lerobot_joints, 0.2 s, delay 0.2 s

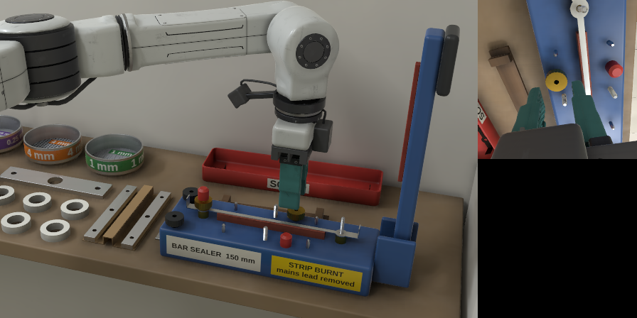R joints 10 84 84 58 -82 -92 32, 785 -417 93, 0 0 -100, -98 18 0, 32. Torso joints 306. Camera -92 -416 618, 88 8 -48, 10 -99 3
{"j1.pos": 10.1, "j2.pos": 84.1, "j3.pos": 84.2, "j4.pos": 58.4, "j5.pos": -82.0, "j6.pos": -91.8, "j7.pos": 32.1, "grip.pos": 34, "t1.pos": 305.6}

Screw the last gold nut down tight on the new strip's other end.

{"j1.pos": 10.2, "j2.pos": 82.3, "j3.pos": 84.7, "j4.pos": 58.0, "j5.pos": -80.7, "j6.pos": -90.4, "j7.pos": 32.8, "grip.pos": 34, "t1.pos": 305.6}
